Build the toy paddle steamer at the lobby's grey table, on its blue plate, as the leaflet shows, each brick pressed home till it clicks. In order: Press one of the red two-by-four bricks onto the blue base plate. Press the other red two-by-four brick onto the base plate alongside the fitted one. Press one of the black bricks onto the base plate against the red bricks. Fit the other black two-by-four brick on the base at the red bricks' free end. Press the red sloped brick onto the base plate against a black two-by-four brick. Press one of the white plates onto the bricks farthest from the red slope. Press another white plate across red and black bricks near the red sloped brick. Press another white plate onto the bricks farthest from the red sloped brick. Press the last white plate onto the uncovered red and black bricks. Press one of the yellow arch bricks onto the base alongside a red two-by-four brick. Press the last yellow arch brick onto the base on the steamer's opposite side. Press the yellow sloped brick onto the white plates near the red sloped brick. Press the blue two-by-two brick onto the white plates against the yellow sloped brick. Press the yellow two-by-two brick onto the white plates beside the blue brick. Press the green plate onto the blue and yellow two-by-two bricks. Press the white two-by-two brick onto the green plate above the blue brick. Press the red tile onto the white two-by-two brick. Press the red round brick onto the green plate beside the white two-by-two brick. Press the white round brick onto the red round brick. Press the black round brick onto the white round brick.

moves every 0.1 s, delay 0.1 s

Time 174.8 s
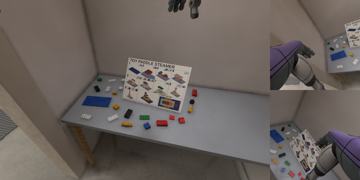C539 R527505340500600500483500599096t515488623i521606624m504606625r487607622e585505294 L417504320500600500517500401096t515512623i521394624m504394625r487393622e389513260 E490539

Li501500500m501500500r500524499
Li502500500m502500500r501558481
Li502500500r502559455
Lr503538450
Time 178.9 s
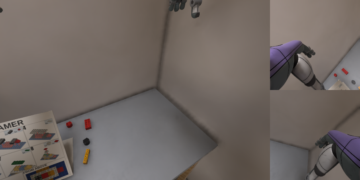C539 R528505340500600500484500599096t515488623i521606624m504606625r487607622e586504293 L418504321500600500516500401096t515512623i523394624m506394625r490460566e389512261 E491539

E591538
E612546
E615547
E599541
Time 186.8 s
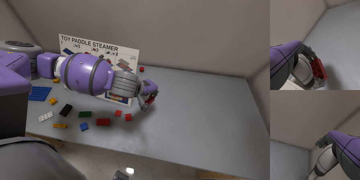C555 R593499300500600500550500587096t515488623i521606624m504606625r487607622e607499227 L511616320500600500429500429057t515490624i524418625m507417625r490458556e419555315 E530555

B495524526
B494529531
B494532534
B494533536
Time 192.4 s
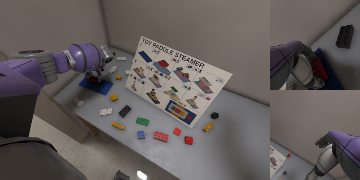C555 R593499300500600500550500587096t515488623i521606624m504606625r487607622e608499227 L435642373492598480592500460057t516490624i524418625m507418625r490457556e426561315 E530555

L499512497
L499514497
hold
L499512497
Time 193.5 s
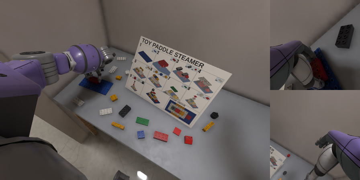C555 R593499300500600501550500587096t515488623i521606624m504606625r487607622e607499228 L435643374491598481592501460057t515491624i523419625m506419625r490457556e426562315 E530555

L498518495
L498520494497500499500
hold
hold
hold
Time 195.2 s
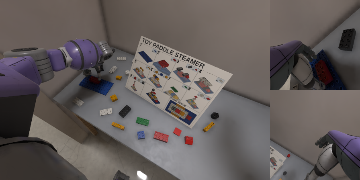C555 R593499300500600500550500587096t515488623i521606624m504606625r487607622e608498227 L435637373492597479592499460069t515496624i523412625m506412625r490459563e424559315 E530555

hold
L500501500t500499500
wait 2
L502501499t500497500i500504500m500503500
L503502499501500501500t500491500i500510500m500508500
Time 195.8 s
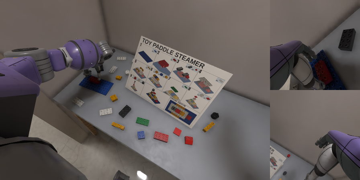C555 R593499300500600500550500587096t515488623i521606624m504606625r487607622e608498227 L435637373492597479592499460068t515495624i523412625m506412625r490459566e424559315 E530555

L502502499t500487500i500513500m500512500
Lt500493500i500506500m500507500
L500500500t500496500m500501500
Lt500501500i500501500m500501500
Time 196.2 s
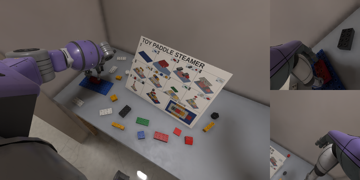C555 R593499300500600500550500587096t515488623i521606624m504606625r487607622e608498227 L436637373491597480592500460046t515484624i523423625m506423625r490459566e424560315 E530555

Lt500497500i500503500m500504500
Lt500499500i500501500m500501500
L500502500t500494500i500502500m500502500r500500499
L500503500t500501500i500499500m500499500r500501500
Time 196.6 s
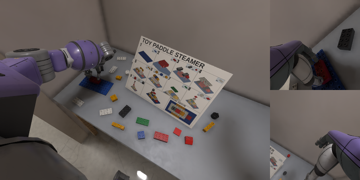C555 R593499300500600500550500587096t515488623i521606624m504606625r487607622e608499227 L436637373491598480592500460043t515483624i523425625m506424625r490459566e424560315 E530555

L499505499t500496500i500502500m500502500
L499507499t501493499i500504500m500504500r500500498
L500509498499500500500t501491499i500504500m500505499r500500497
L500511497t500502500i500500501m500500501r500500501
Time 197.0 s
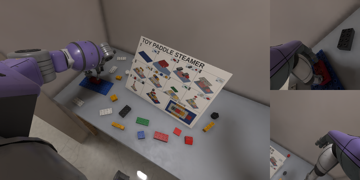C555 R593499300500600500550500587096t515488623i521606624m504606625r487607622e608499227 L436638373491598480592501460035t515477624i523427625m506427625r490460565e425560315 E530555

L500514496498500499500i501499501m500498501
L500516495t500507501
L501516494t500506501m500499500
Lt500507501i501496502
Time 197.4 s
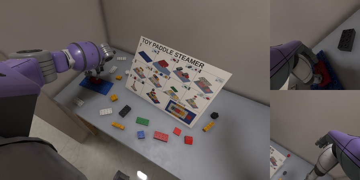C555 R593499300500600500550500587096t515488623i521606624m504606625r487607622e607499228 L435639374490598481592502460034t515477624i523429624m506426626r490460566e425561316 E530555

Lt500508501
Li502495502
Lt500509501
L501518493i502494502e504503500
L501520493t500510501i502493502e504504500
L501521493
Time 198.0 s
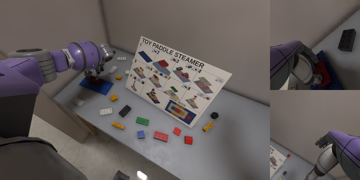C555 R593499300500600501550500587096t515488623i521606624m504606625r487607622e607499228 L435639374490598482592502461035t515477624i523429624m506426626r490460566e425560316 E530555

L502521493496501498500t500510502i502491503
Lt500511502
Li503490503
L501519493t500512501i503489503
L501511496t500513501i503488503
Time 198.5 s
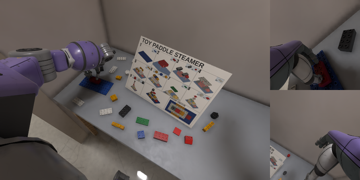C555 R593499300500600500550500587096t515488623i521606624m504606625r487607622e607499228 L435638374490598482592502461035t515478624i523430625m506426626r490460566e425560316 E530555

L501503499i503487503
L499502501t500501500i503488502
Lt500493499i503488500
Lt500492499i502490500
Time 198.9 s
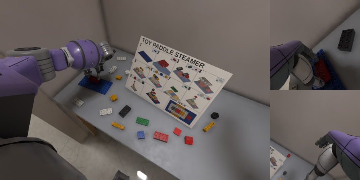C555 R593499300500600500550500587096t515488623i521606624m504606625r487607622e608498227 L435637374490597480592501460049t515488625i525422628m506426626r490460566e425559316 E530555

Lt500494499i501493499
Li501496500
Li500499500
Li500501500
Li499502499
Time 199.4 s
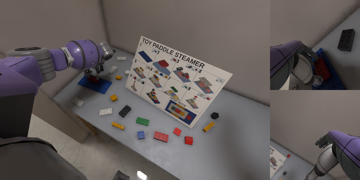C555 R593499300500600500550500587096t515488623i521606624m504606625r487607622e608498227 L435638374491597479592500460044t515481624i525417627m506426626r490460566e425559316 E530555

Li499504499
Li499506499
L500501498t500505500i499502499m500495500
L500496499t500511500i499495499m500489500
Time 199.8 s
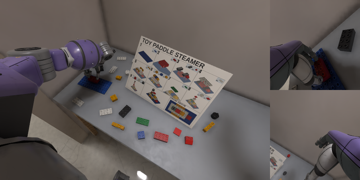C555 R593499300500600500550500587096t515488623i521606624m504606625r487607622e608498227 L435638374491597479592500460042t515481624i524421626m506426626r490460566e425559316 E530555

L501491499t500516500i499486499m500485500
L503488497500503499500t500516500i500485500m500484500
L508488493500508499500t500511500
L518489482501515500500
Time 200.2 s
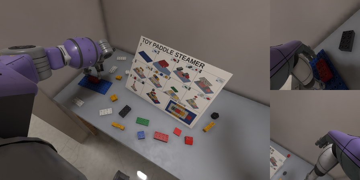C555 R593499300500600500550500587096t515488623i521606624m504606625r487607622e608498227 L436634373491597479591499458071t515495624i524409625m506411626r490460566e423558315 E530555

L529491472501521499500
L535495467501526499500
L537499466501529499500e486495494
L535501467501531498500e489495495
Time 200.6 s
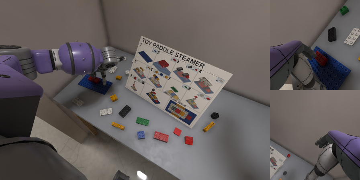C555 R593499300500600500550500587096t515488623i521606624m504606625r487607622e608498227 L449630361485598486570500429081t515501624i524405625m506405626r490460566e415555312 E530555

L533502469501531497500
L532503469500531497500
L530503471500530498500
L529502473500530497500
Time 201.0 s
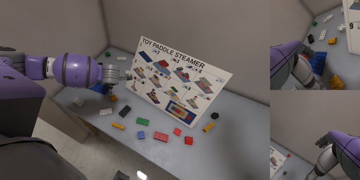C555 R593499300500600500550500587096t515488623i521606624m504606625r487607622e608498227 L463631348484599494531500405081t515501624i524405625m506405626r490460566e411554310 E530555

L529502472500531497500
L528502473500530497500
L527502473500531497500e496497498
L527502474499531497500e497496500
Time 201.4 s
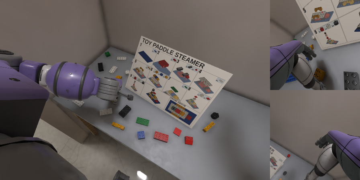C555 R593499300500600500550500587096t515488623i521606624m504606625r487607622e608498227 L476632336487599502484500401081t515501624i524405625m506405626r490460566e408554308 E530555

L527502475499530498500e499498500
L527502475499530498500
L527502475498530497500
L527502474498530497500
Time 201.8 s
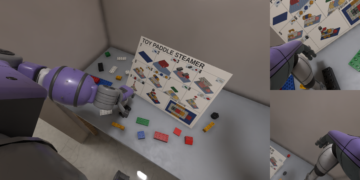C555 R593499300500600500550500587096t515488623i521606624m504606625r487607622e608499227 L486632326491599506446500416081t515501624i524405625m506405626r490460566e408554308 E530555

L528502473498531498500
L529502473498531498500
L529502473498531498500e516500512
L531501472497531499500
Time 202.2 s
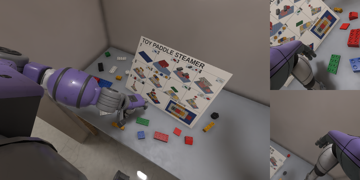C555 R593499300500600500550500587096t515488623i521606624m504606625r487607622e608499227 L500633313497600506411500453081t515501624i524405625m506405626r490460566e410555309 E530555

L532501471497531499500
L534502469497530499500
L536502468498530500500
L534502470498527500500
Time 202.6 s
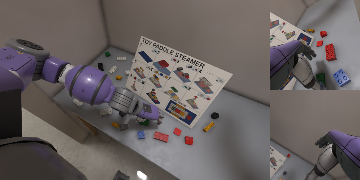C555 R593499300500600500550500587096t515488623i521606624m504606625r487607622e608498227 L515634300500600502400500498081t515501624i524405625m506405626r490460566e422555316 E530555

L530502473498522500500e546495516
L524501478498516500500
L517500485499511500500
L508501492
